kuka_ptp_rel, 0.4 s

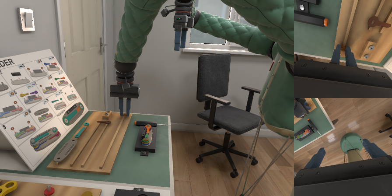R joints 105 22 -79 118 -71 97 -81, 537 84 1114, 0 0 -100, 0 -100 0, 110. L joints -52 141 34 114 108 -52 -20, 708 259 848, 0 0 -100, 97 26 0, 15. Torso joints 565. Base. Camera 359 993 1190, 31 -89 -32, -94 -34 4

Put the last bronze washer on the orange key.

L: PTP_REL {A1 0.60, A2 -0.25, A3 0.13, A4 0.20, A5 0.39, A6 -0.52, A7 -0.22}
L: GRIP(0.0)
